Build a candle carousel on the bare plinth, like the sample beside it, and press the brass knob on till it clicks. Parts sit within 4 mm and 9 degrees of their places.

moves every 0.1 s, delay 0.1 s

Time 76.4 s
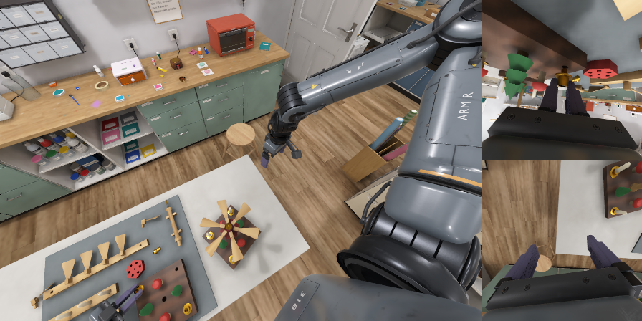C559 R534644340500600500428500431094e591527326 L402696225540564565415500553020e422620132

L500505500
L500505500500500500500
L500506501
L500506500
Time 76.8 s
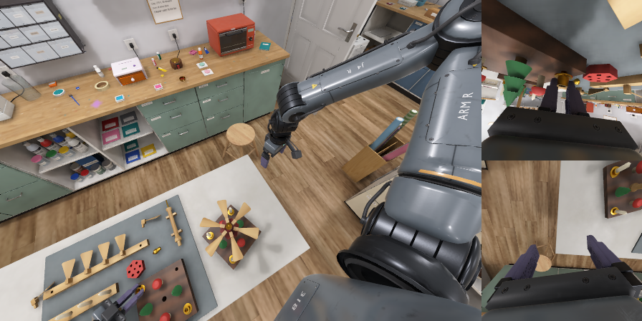C559 R534644340500600500428500431094e591527326 L402699225540565565415500553020e422621133

L500505500
L500504500
hold
L500502500
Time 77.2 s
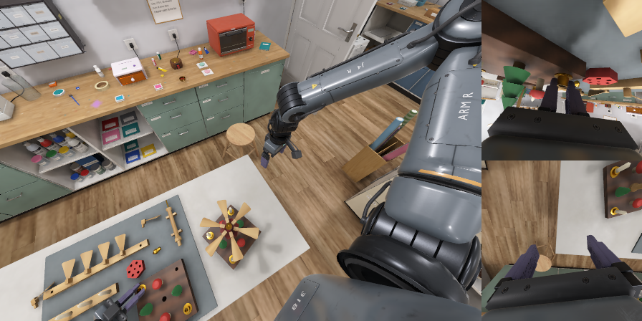C559 R534644340500600500428500431094e591527326 L402701225540565565415500553020e422622134

hold
hold
L500500500500500500500
hold
hold
hold
L500500500500500500510
L500500500500500500508
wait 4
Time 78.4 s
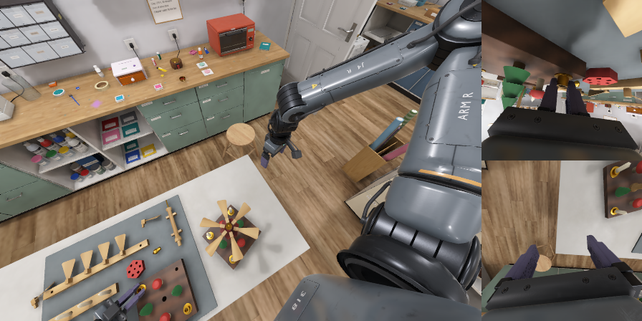C559 R534644340500600500428500431094e591527326 L402701225540565565415500553021e422622135

L499498499
L497492495
L494484490
L491475484
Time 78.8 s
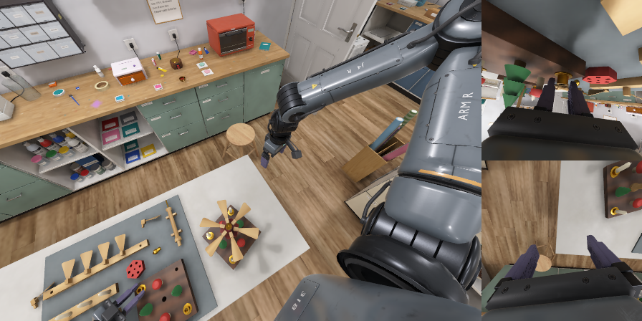C559 R534644340500600500428500431094e591527326 L401699224540564565415500553028e421621133

L487468483499499502500
L483466489498495505500
L482471494497491507507
L485485491498488505500
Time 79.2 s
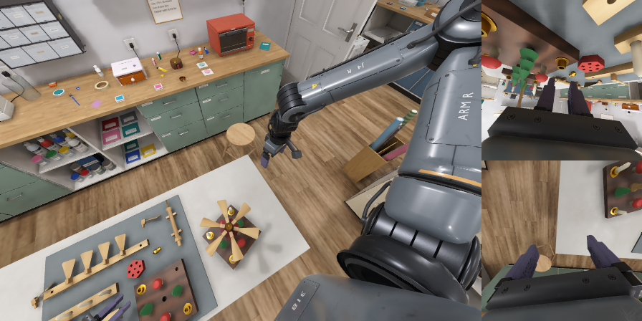C559 R534644340500600500428500431094e591527326 L396686218536567565413497550028e421612125

L488496484500485503500
L489501477502483502500
L488502472502483502500
L487502470502483501500
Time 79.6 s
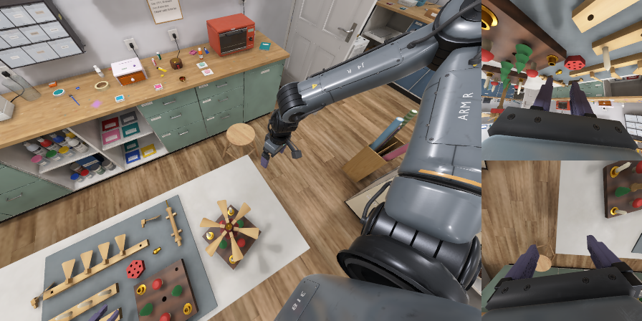C559 R534644340500600500428500431094e591527326 L390683211517569570405493530035e428608114

L487503468502483501500
L488505466502483501500
L488507465502483501500
L487509466502483501500
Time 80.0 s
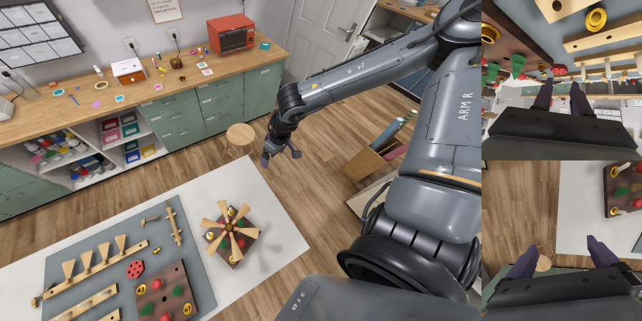C559 R534644340500600500428500431094e591527326 L384684197497567574401491504035e442608105

L487510469501483501500
L490511474501485501500
L492511480501487501500
L494509487501490501500
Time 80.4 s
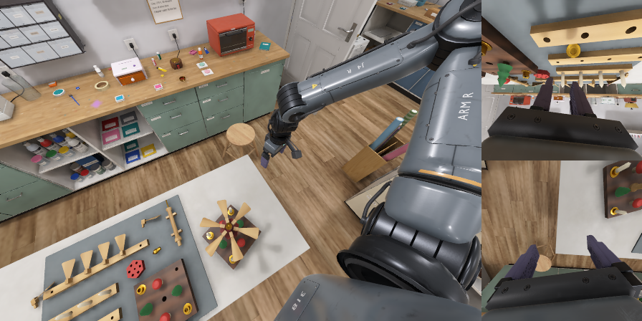C559 R534644340500600500428500431094e591527326 L379688183478566572403490479035e455612102

L496507492501494500500
L498504496500497500500
L499501499500498500500
hold
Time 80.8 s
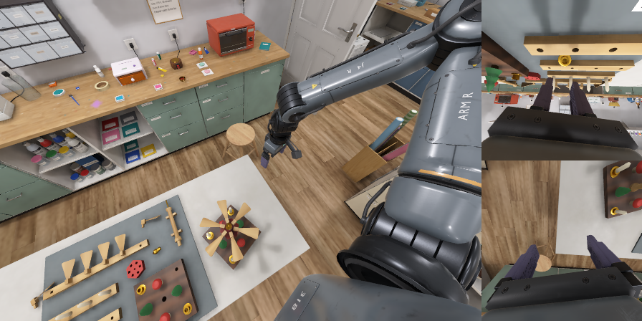C559 R534644340500600500428500431094e591527326 L377691179470565570406489469035e460615102

hold
L500500500
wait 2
L498508504
L496515508
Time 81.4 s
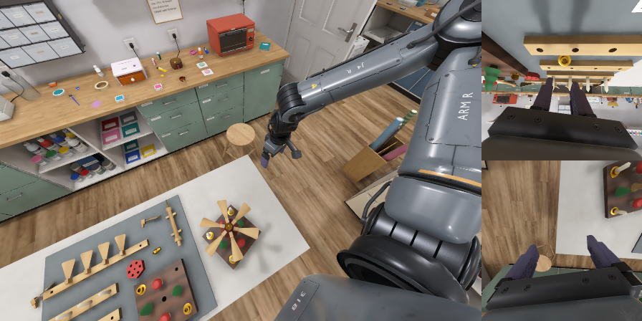C559 R534644340500600500428500431094e591527326 L377691179469565570406489468035e460615102

L493519511
L493522512499500501500
L494521512
L494519511
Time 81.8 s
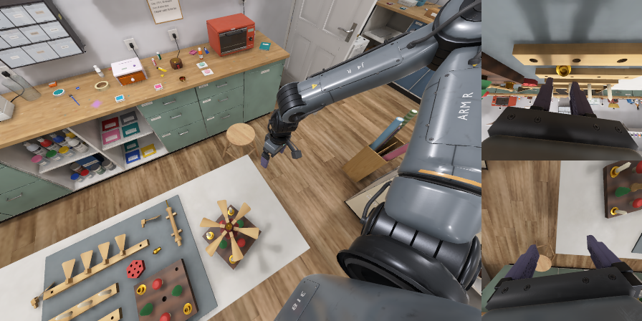C559 R534644340500600500428500431094e591527326 L374699183469565570406489468035e457620107

L495515508
L497510505
L498506503
L499504502
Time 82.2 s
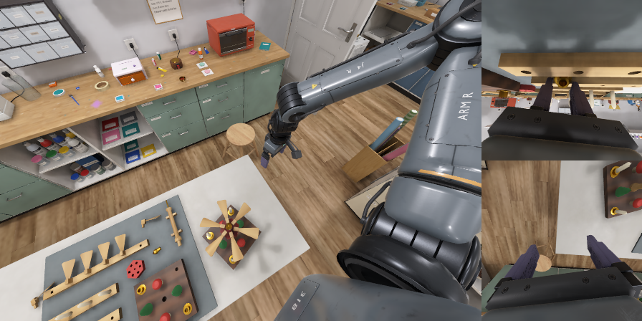C559 R534644340500600500428500431094e591527326 L372706187469565569406488468035e453624111

hold
hold
L500500500500500500465
L500500500
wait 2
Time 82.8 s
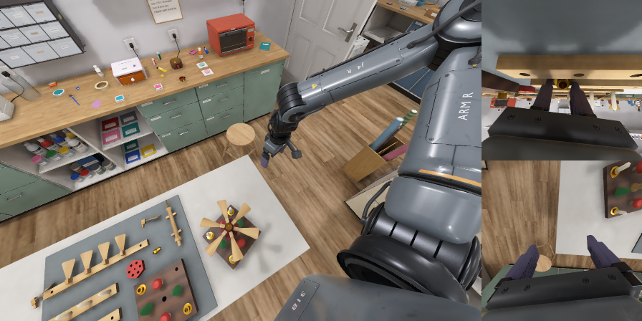C559 R534644340500600500428500431094e591527326 L372707188469565569406488468035e453624112

hold
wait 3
L500500500500500500510
L500500500500500500503
L502495497
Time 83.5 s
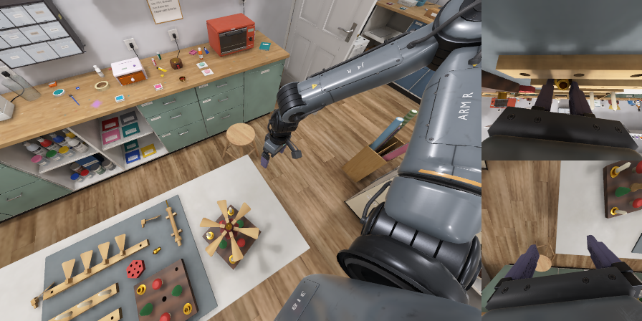C559 R534644340500600500428500431094e591527326 L372707188469565569406488468032e453624112

L504487492
L507479487
L509473484
L509474485
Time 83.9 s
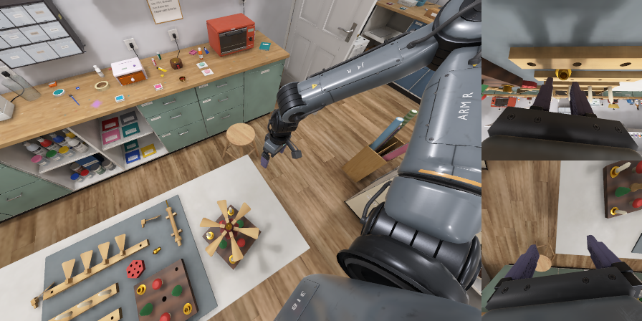C559 R534644340500600500428500431094e591527326 L374700184469565569406488468035e456621108

L506479488
L504486492
L502492496
L501497498
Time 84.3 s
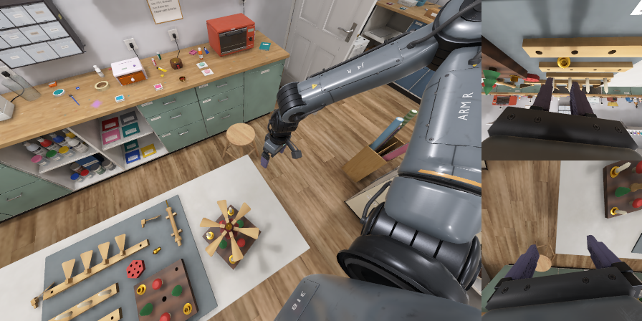C559 R534644340500600500428500431094e591527326 L377692179469565569406488468035e460615102

hold
L500500500
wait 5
L500500500501498498500
L499499500502497496500
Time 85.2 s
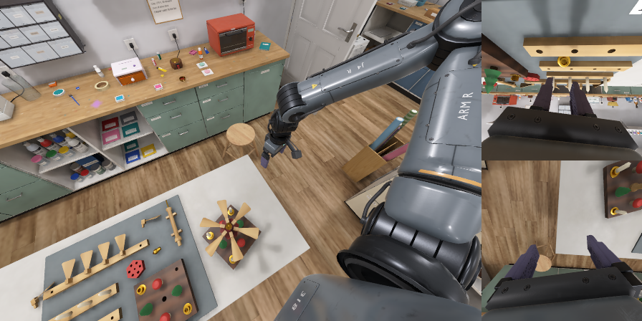C559 R534644340500600500428500431094e591527326 L377691179469565569406488468035e461615102

L498499499502496495500
L497500499503496495500
L498500500502496495500
L498500501501497497500
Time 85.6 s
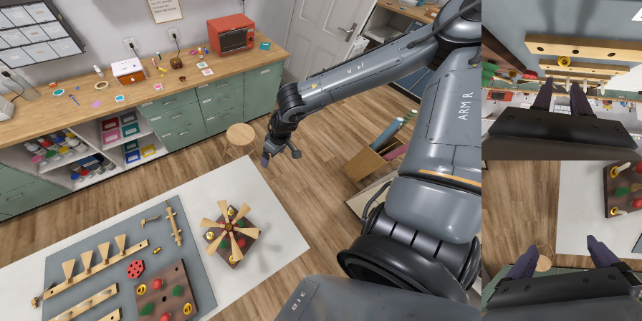C559 R534644340500600500428500431094e591527326 L376691178469565570407495463035e460615102

L499500500501499499500
L500500499501500499500
hold
hold
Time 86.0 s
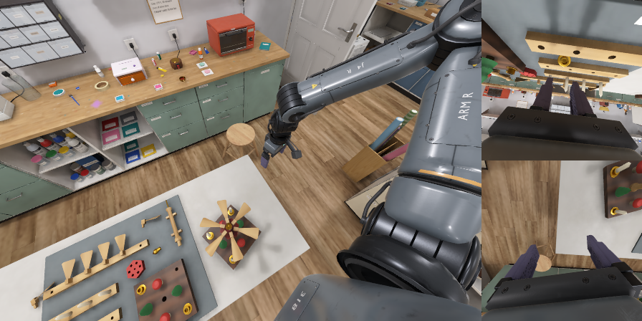C559 R534644340500600500428500431094e591527326 L376691178470565570408500460035e460616103

hold
hold
hold
L498507505499499500500
L497515509
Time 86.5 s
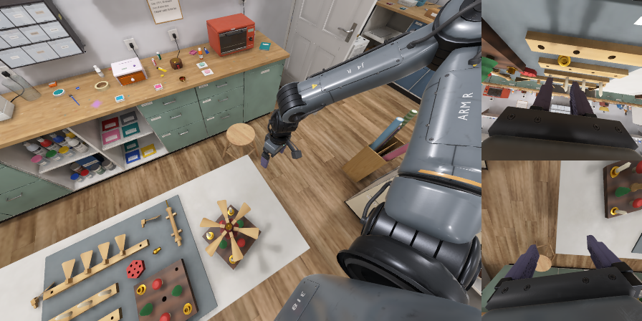C559 R534644340500600500428500431094e591527326 L375691178470565570408500461035e460616103

L495520513500499501500
L494522513499499501500
L495522513499499501500
L495519511
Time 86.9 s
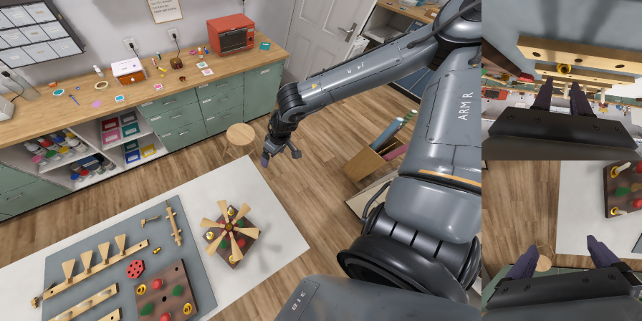C559 R534644340500600500428500431094e591527326 L373699183468565569409499459035e457621107

L496515508
L497510506
L498506504
L499503502
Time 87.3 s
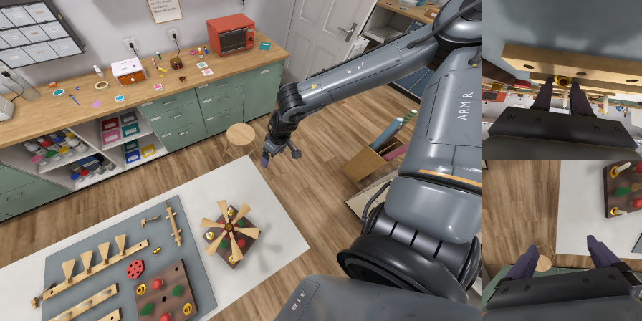C559 R534644340500600500428500431094e591527326 L372706187467565569409498459035e455625112

hold
hold
L500500500500500500465
L500500500
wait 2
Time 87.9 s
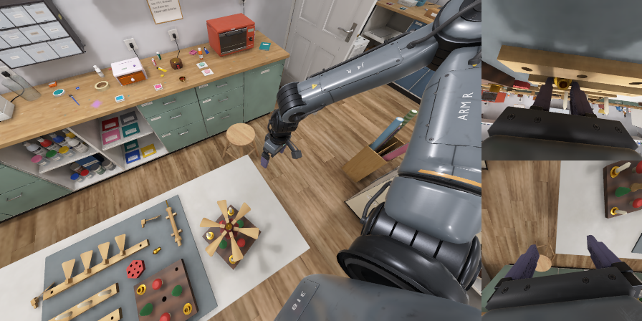C559 R534644340500600500428500431094e591527326 L371707188467565569409498459035e454626113

hold
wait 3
L500500500500500500510
hold
L502496497
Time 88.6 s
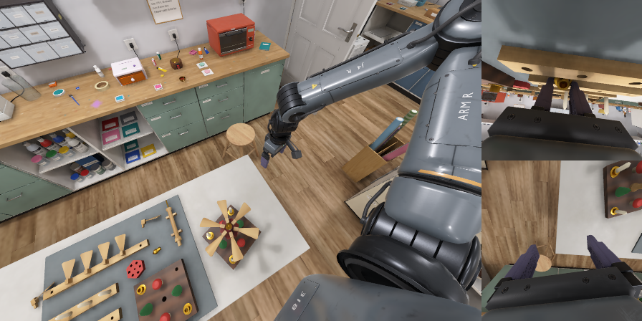C559 R534644340500600500428500431094e591527326 L371707188467565569409498459033e454626113

L504487492
L506479487
L507473484500500500492
L508473485
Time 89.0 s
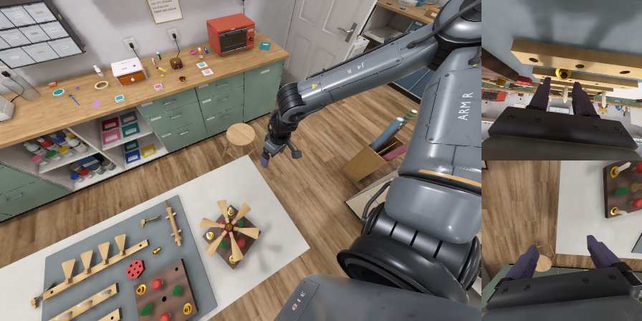C559 R534644340500600500428500431094e591527326 L373700184467565568409498458043e457622109

L506479488
L504486492
L502492496
L501497498
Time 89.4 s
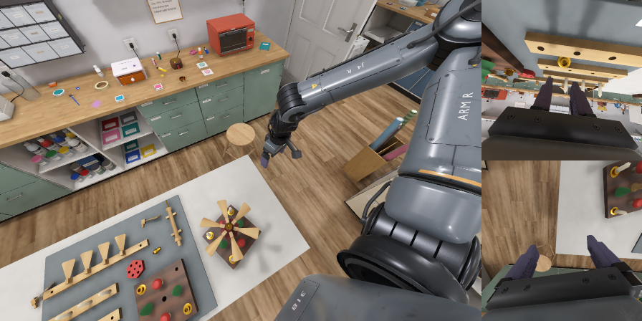C559 R534644340500600500428500431094e591527326 L376692179467565568409498458035e461617103

hold
hold
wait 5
L499498499501498498500
L499498498502497496500
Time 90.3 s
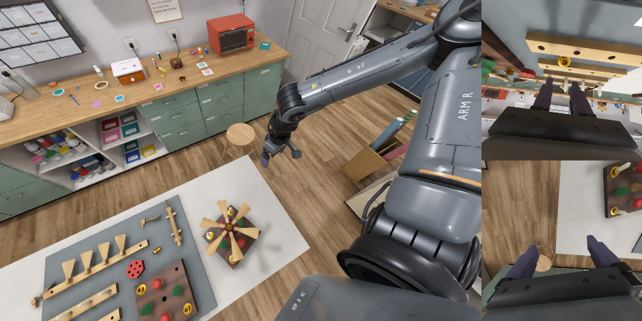C559 R534644340500600500428500431094e591527326 L376692179467565569409498459035e462616103

L498498497503496494500
L497498497503495494500
L498499498502496496500
L500501499502498497500
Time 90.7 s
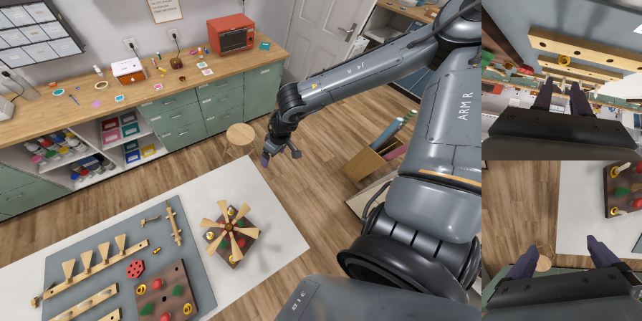C559 R534644340500600500428500431094e591527326 L375691178468565569411506454035e461617103

L500501499501499498500
L499500499
hold
hold
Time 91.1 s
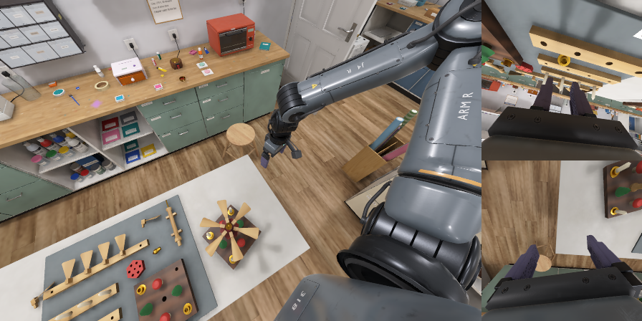C559 R534644340500600500428500431094e591527326 L375691177469565569413510451035e461617103

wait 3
L499507504500500499500
L497515509
L495520513
L495522514
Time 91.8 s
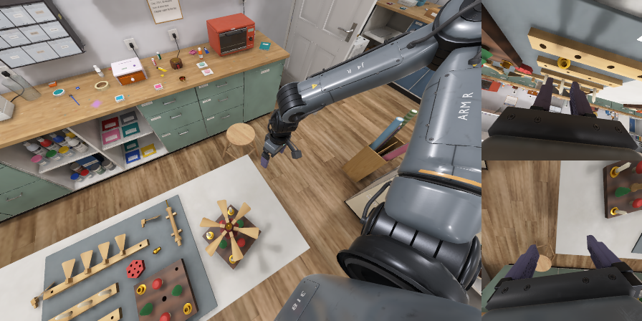C559 R534644340500600500428500431094e591527326 L374694179469565569413511452035e459619105

L496521513
L496518511
L496514509
L498511507
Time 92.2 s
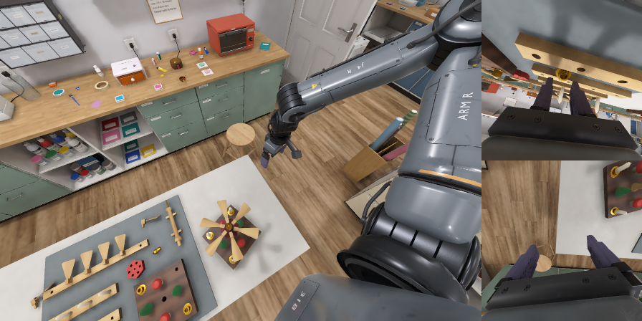C559 R534644340500600500428500431094e591527326 L372702184469565570413511452035e456624110

L499507504
L499503501
L500501500
hold
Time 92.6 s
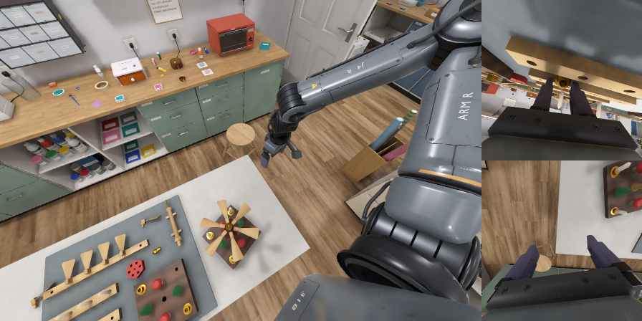C559 R534644340500600500428500431094e591527326 L371706187469565569413511451035e454626113

L500500500501500500466
L500500500
hold
hold
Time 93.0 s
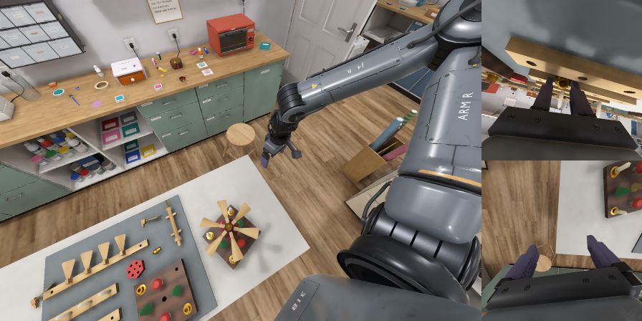C559 R534644340500600500428500431094e591527326 L371706187469564570413511452035e454626113

hold
hold
hold
hold
L500490500
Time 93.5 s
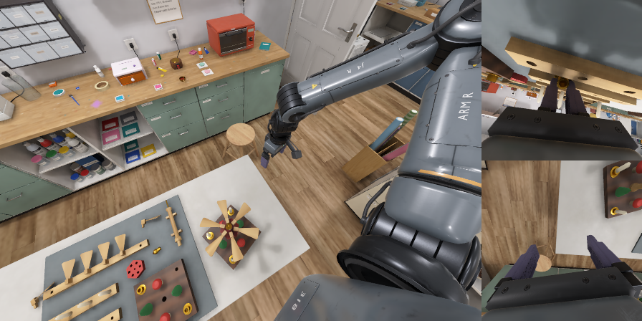C559 R534644340500600500428500431094e591527326 L371706187469564570413511452020e454626113

L500478500
L500466500
L500458502500499500500
L501455510499494499500
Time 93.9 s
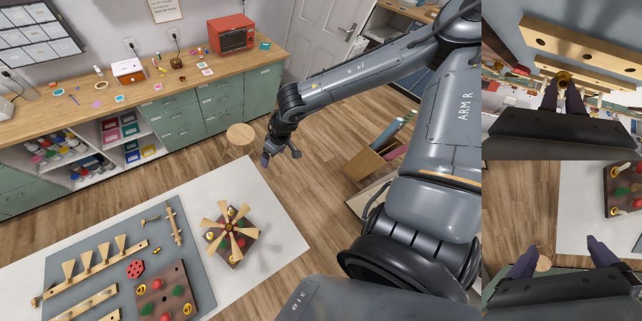C559 R534644340500600500428500431094e591527326 L371695187469565570413511451020e456623109

L503456520498489499500
L505463531498485499500
L506471539498483499500
L507479544498482499500
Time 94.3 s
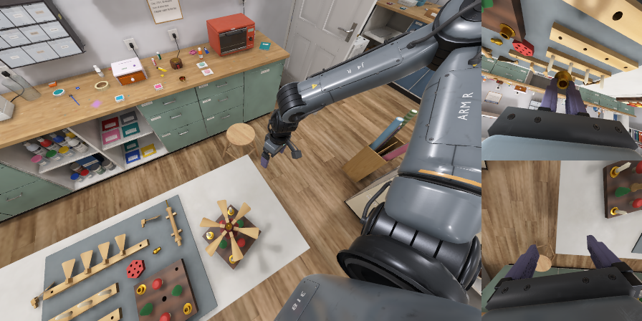C559 R534644340500600500428500431094e591527326 L373678197458567561424511436020e460622107

L508485547498482498500
L508490546498482499500
L507493543498482499500
L508497538498482498500
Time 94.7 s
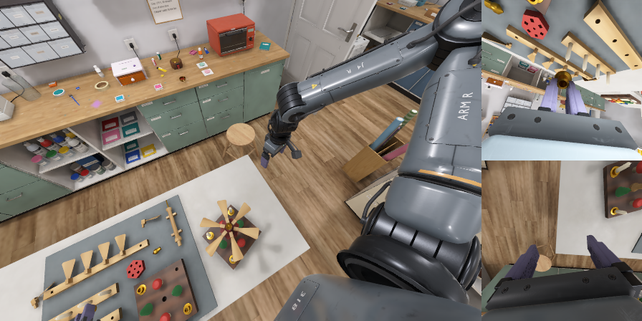C559 R534644340500600500428500431094e591527326 L377671217445570545445510417020e459633119

L510500530497483497500
L519502519495487492500
L529503510494491486500
L537505509495492483500
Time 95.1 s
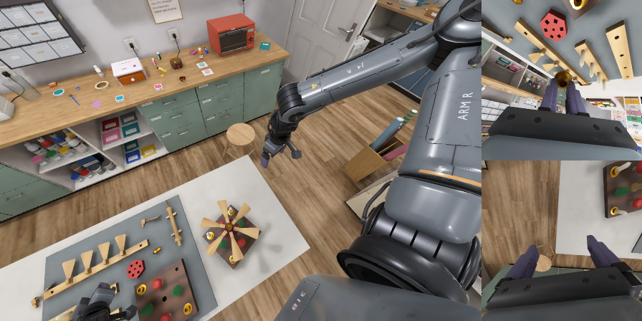C559 R534644340500600500428500431094e591527326 L383671229443578528466508406020e457642133

L541507510495493483500
L542508510494493484500
L544510510494493484500
L546513511494493483500
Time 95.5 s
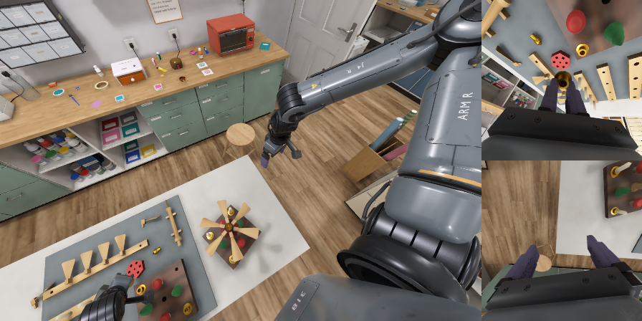C559 R534644340500600500428500431094e591527326 L402674233462591516479508403020e472652155

L546517512495493483500
L543521511495493483500
L539525509495494483500
L531528508495495486500
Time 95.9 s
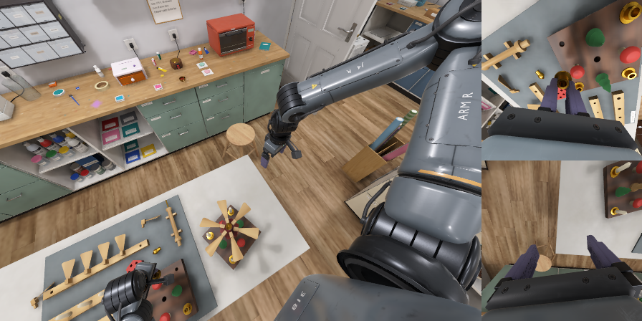C559 R534644340500600500428500431094e591527326 L421683238486599505490504401020e480653165

L522530506496495489500
L511527502498497494500
L504521500500499498500
L500513499
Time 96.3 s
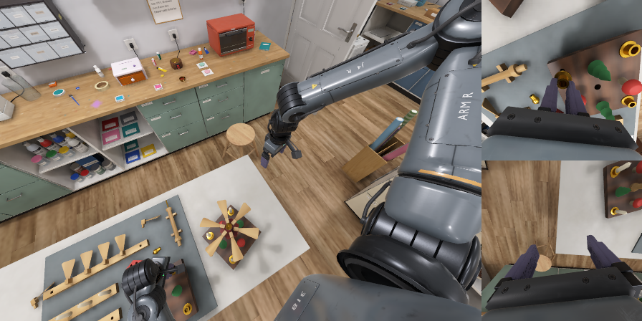C559 R534644340500600500428500431094e591527326 L430695240500600500496500400020e485653170

L499507500
hold
hold
hold
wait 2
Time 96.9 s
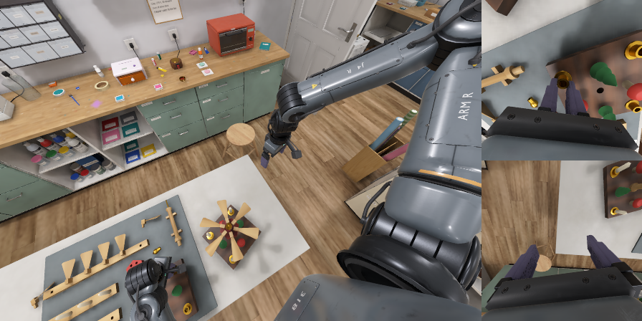C559 R534644340500600500428500431094e591527326 L429698240500600500496500400020e484653169

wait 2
L500501500
L500504500500500499500
L501505500
L501505501
L500505500
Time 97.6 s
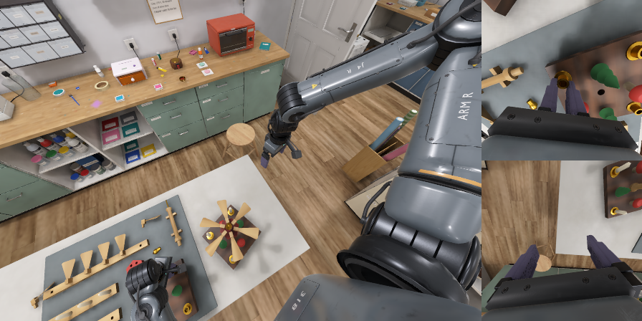C559 R534644340500600500428500431094e591527326 L430699240501600500496500400020e485653169

L499505500
L500506500
L500506500
L500505500
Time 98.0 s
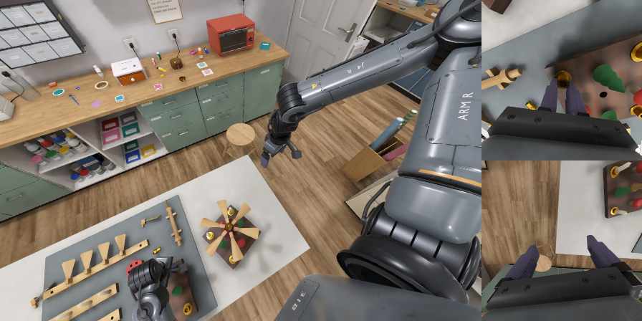C559 R534644340500600500428500431094e591527326 L430702240500600500496500400020e484653169

L500505500
L500505500
L500504500
hold
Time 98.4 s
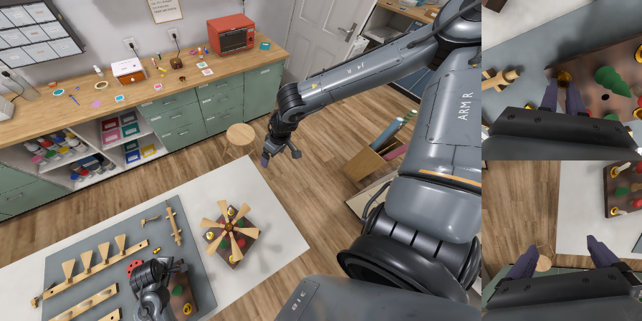C559 R534644340500600500428500431094e591527326 L429704240500600500496500400020e484653168

hold
L500500500
hold
hold
hold
L500500500500500500510
L500500500500500500508
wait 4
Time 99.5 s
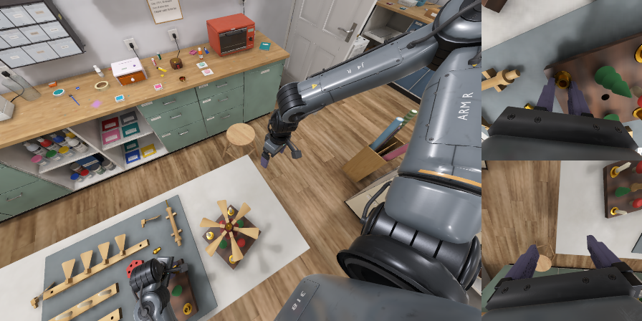C559 R534644340500600500428500431094e591527326 L429704240500600500496500400028e484653168

L500498500
L500491500
L500482500
L500470500
